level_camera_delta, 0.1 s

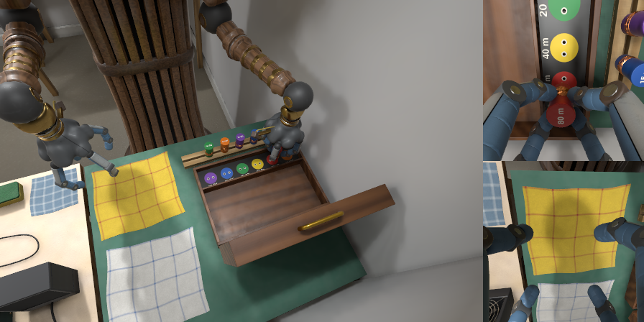R -368 721 371, 13 99 5, 91 -10 -41, 111, tips 0 -65 179, 65 0 179, 0 66 179, -65 0 179. L 205 819 511, 0 100 0, -91 0 41, 25, tips 0 21 178, 25 0 179, 0 -24 179, -21 0 178. Camera 922, 8 87 49, 100 -9 0

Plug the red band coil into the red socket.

R500500500500500500501t500500500i500500500m500500500r500500500 L498505501500501500485t501476485i461500474m504537475r532499477
